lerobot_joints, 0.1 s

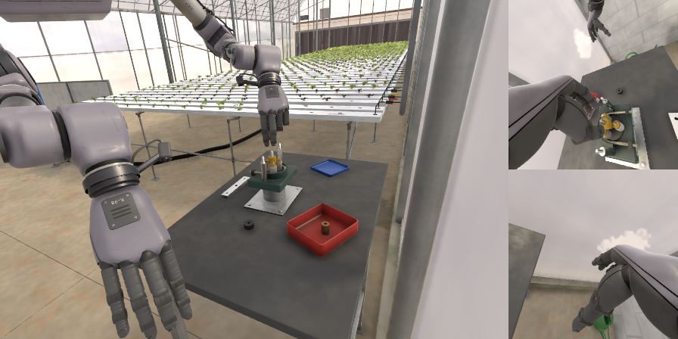R joints 29 -15 54 160 48 -168, 623 -6 134, 0 0 -100, 100 0 0, 96, tips 15 -12 123, 26 105 124, 5 106 125, -16 106 122, -40 102 103. L joints -26 46 118 51 -48 -18, 357 377 185, 2 1 -100, -83 55 -1, 33, tips 15 -23 124, 23 -71 125, 5 -71 125, -11 -40 66, -27 -38 59. Torso joints 700. Camera 928 -34 412, -77 48 -41, 56 83 -8
{"right_j1.pos": 29.2, "right_j2.pos": -14.8, "right_j3.pos": 54.1, "right_j4.pos": 160.0, "right_j5.pos": 47.8, "right_j6.pos": -168.3, "right_grip.pos": 100, "right_thumb_x.pos": 15.0, "right_thumb_y.pos": -12.0, "right_thumb_z.pos": 123.1, "right_index_x.pos": 25.9, "right_index_y.pos": 105.4, "right_index_z.pos": 124.4, "right_middle_x.pos": 5.0, "right_middle_y.pos": 106.3, "right_middle_z.pos": 125.3, "right_ring_x.pos": -16.1, "right_ring_y.pos": 106.2, "right_ring_z.pos": 121.7, "right_little_x.pos": -39.7, "right_little_y.pos": 102.0, "right_little_z.pos": 103.2, "left_j1.pos": -26.3, "left_j2.pos": 46.1, "left_j3.pos": 117.8, "left_j4.pos": 50.7, "left_j5.pos": -47.8, "left_j6.pos": -18.4, "left_grip.pos": 34, "left_thumb_x.pos": 14.7, "left_thumb_y.pos": -22.8, "left_thumb_z.pos": 124.0, "left_index_x.pos": 22.6, "left_index_y.pos": -70.6, "left_index_z.pos": 125.1, "left_middle_x.pos": 5.0, "left_middle_y.pos": -71.0, "left_middle_z.pos": 125.2, "left_ring_x.pos": -11.3, "left_ring_y.pos": -40.4, "left_ring_z.pos": 65.6, "left_little_x.pos": -27.0, "left_little_y.pos": -37.6, "left_little_z.pos": 59.0, "t1.pos": 699.6}

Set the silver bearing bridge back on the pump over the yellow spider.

{"right_j1.pos": 29.1, "right_j2.pos": -14.8, "right_j3.pos": 54.3, "right_j4.pos": 160.0, "right_j5.pos": 47.9, "right_j6.pos": -168.4, "right_grip.pos": 100, "right_thumb_x.pos": 15.0, "right_thumb_y.pos": -12.0, "right_thumb_z.pos": 123.1, "right_index_x.pos": 25.9, "right_index_y.pos": 105.4, "right_index_z.pos": 124.4, "right_middle_x.pos": 5.0, "right_middle_y.pos": 106.3, "right_middle_z.pos": 125.3, "right_ring_x.pos": -16.1, "right_ring_y.pos": 106.2, "right_ring_z.pos": 121.8, "right_little_x.pos": -39.7, "right_little_y.pos": 102.0, "right_little_z.pos": 103.2, "left_j1.pos": -32.2, "left_j2.pos": 45.6, "left_j3.pos": 122.2, "left_j4.pos": 41.1, "left_j5.pos": -44.9, "left_j6.pos": -7.2, "left_grip.pos": 34, "left_thumb_x.pos": 14.8, "left_thumb_y.pos": -22.7, "left_thumb_z.pos": 124.0, "left_index_x.pos": 22.9, "left_index_y.pos": -70.6, "left_index_z.pos": 125.1, "left_middle_x.pos": 5.0, "left_middle_y.pos": -70.7, "left_middle_z.pos": 125.2, "left_ring_x.pos": -11.5, "left_ring_y.pos": -40.4, "left_ring_z.pos": 65.7, "left_little_x.pos": -27.1, "left_little_y.pos": -37.6, "left_little_z.pos": 59.1, "t1.pos": 699.6}
